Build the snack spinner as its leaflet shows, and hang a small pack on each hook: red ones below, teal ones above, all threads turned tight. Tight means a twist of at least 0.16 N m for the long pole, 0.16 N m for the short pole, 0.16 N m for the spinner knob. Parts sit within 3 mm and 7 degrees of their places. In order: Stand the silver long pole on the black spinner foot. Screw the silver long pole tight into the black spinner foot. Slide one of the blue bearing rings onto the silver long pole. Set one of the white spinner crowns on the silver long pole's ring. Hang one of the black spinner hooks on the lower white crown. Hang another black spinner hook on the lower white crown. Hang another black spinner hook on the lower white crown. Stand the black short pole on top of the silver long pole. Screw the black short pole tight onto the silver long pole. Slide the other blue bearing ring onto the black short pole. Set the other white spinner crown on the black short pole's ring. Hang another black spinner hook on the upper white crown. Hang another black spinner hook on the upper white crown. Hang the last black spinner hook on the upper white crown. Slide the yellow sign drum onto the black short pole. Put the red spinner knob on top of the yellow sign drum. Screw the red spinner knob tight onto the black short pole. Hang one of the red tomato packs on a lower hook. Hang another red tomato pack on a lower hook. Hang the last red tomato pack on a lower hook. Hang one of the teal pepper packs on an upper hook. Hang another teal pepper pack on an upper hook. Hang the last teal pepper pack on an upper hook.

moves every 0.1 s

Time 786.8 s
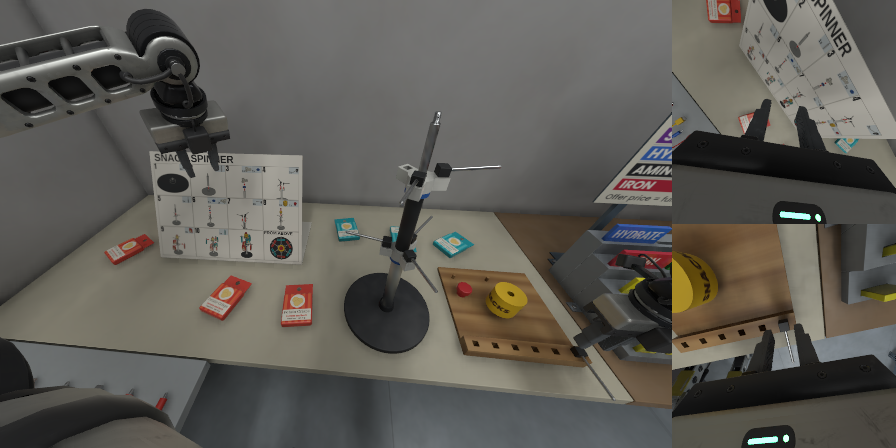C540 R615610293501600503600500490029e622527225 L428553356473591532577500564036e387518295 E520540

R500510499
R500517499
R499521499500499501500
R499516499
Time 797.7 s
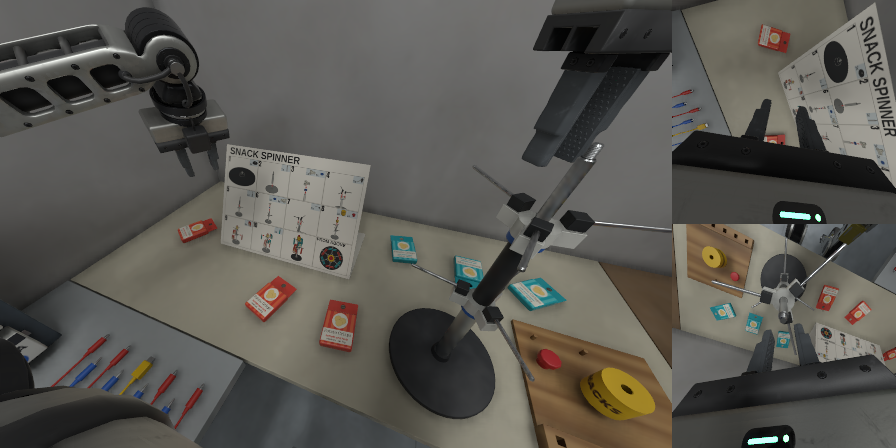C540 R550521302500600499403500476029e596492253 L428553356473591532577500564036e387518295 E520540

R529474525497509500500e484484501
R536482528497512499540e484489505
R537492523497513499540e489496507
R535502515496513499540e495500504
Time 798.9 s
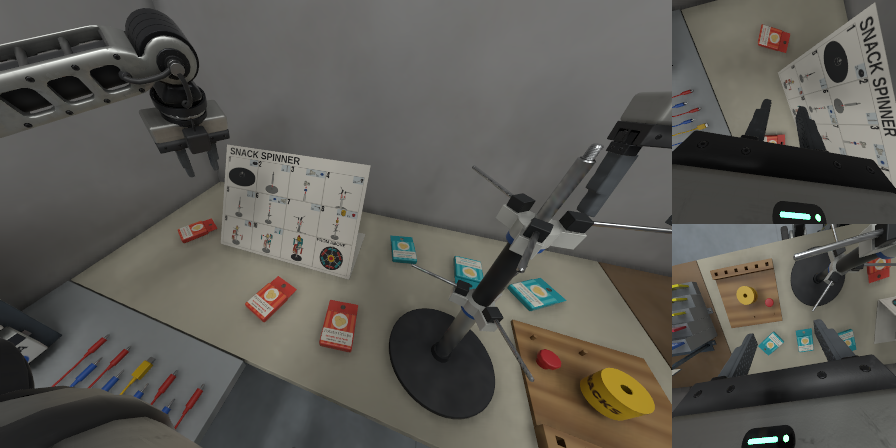C540 R586543302495598483404500529080e610501242 L428553356473591532577500564036e387519295 E520540

R522550476496512501500e521524477
R521550475496512501500e518523476
R521550475496513502500e516524476
R522550475497513502500e514524477
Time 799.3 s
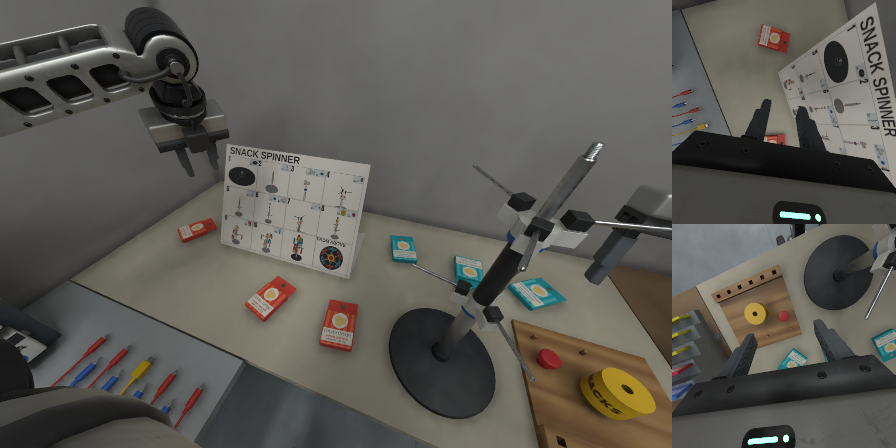C540 R597568290487597478413500550080e618511231 L428553356473591532577500564036e387518295 E520540

R522551476497512502500e512524477
R521550476497512502500e509522480
R520548477497512502500e507520481
R519544479497511502500e505519484
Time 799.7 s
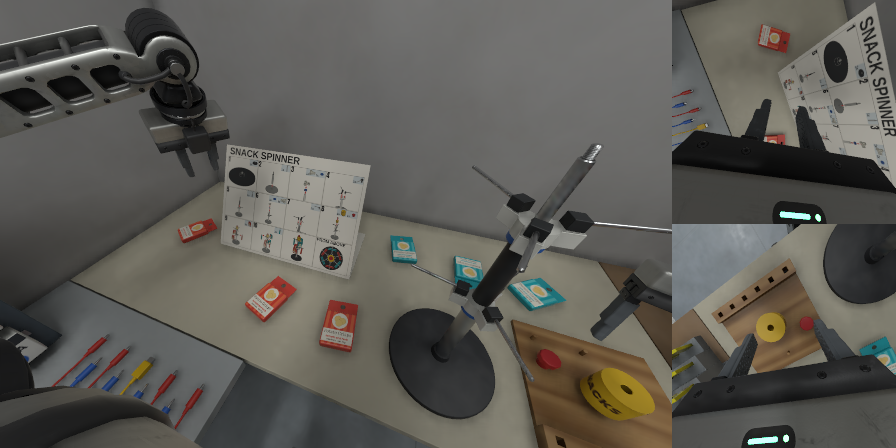C540 R606591279480595476424500565080e622522222 L428553356473591532577500564036e387518295 E520540

R514533484498508502500e503517489
R509520490499505501500e502512493
R504509496e501505496
R501502499500501500500
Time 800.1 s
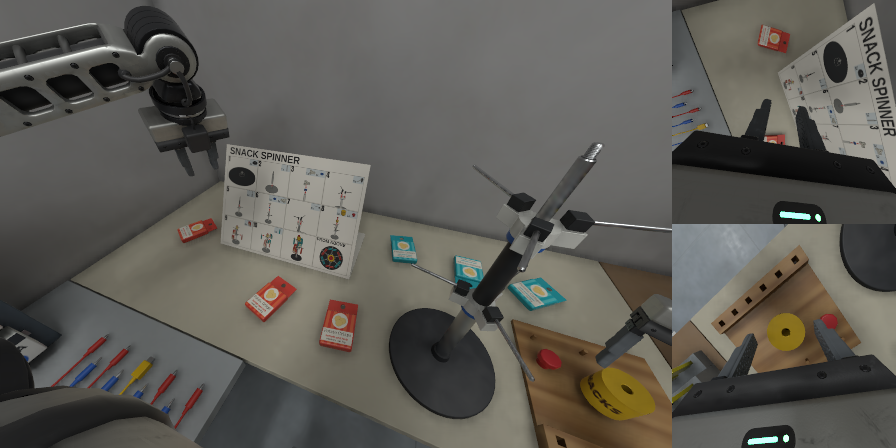C540 R610601274476594476430500571080e623526218 L428553356473591532577500564036e387518295 E520540

R500500500
hold
R500500500
R500503500
R500507500
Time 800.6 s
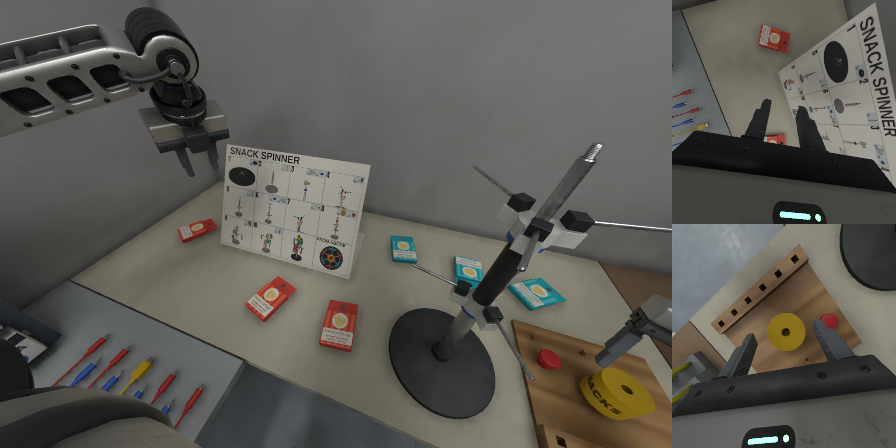C540 R611601274476594476430500572080e623527218 L428553356473591532577500564036e387518295 E520540

R500514500
R499520500
R499523500
R499522500
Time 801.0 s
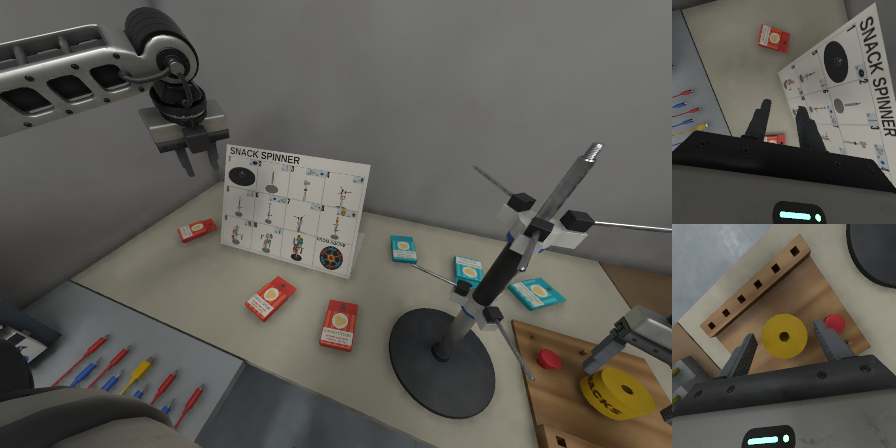C540 R610609274476594476430500572080e623529221 L428553356473591532577500564036e387518295 E520540

R500515500
R500507500
R500503500
hold
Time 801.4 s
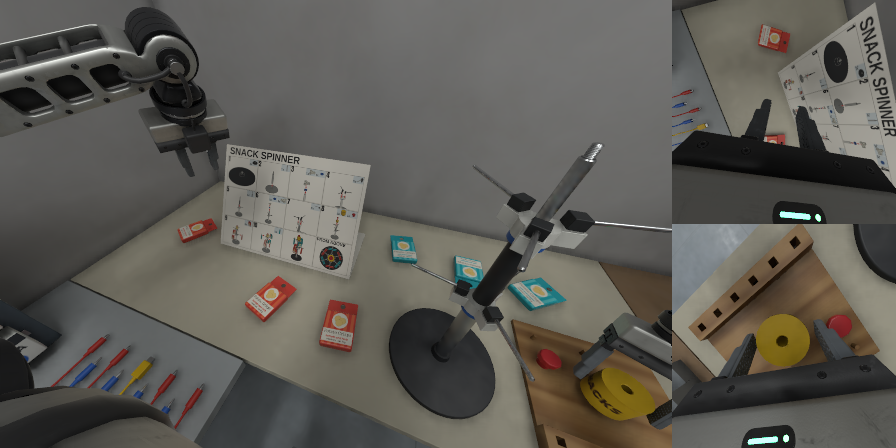C540 R610614274476594476430500572080e623530222 L428553356473591532577500564036e387518295 E520540

hold
R500499500500500500460
R500499500500500500460
R500500500500500500460
